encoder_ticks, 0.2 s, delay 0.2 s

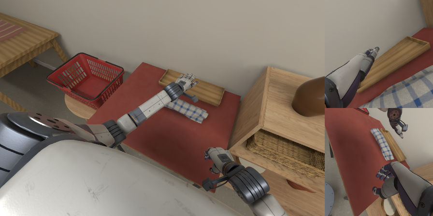R joints 5 37 -51 130 12 -68 24, 339 -64 101, 0 0 -100, 78 62 0, 31, tips 15 24 124, 21 70 125, 4 70 125, -12 70 121, -28 71 109. L joints 20 17 -24 83 -3 -45 32, 663 195 88, 32 1 -95, -95 -1 -32, 29, tips 56 -104 74, 27 -143 96, 5 -153 102, -17 -142 101, -40 -123 85. Torso joints 829. Base. Head 30 56. Camera 111 36 729, 49 28 -82, 50 -87 0
2109,2464,1467,3524,2190,1277,2325,31,15,24,124,21,70,125,4,70,125,-12,70,121,-28,71,109,2277,2239,1771,2995,2013,1537,2410,29,56,-104,74,27,-143,96,5,-153,102,-17,-142,101,-40,-123,85,829,0,0,2048,2389,2680

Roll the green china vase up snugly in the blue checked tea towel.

2109,2463,1467,3524,2189,1277,2325,31,15,24,124,21,70,125,4,70,125,-12,70,121,-28,72,109,2263,2256,1772,3056,2044,1469,2397,29,56,-104,74,26,-143,97,5,-153,102,-17,-145,97,-40,-123,85,829,0,0,2048,2387,2681
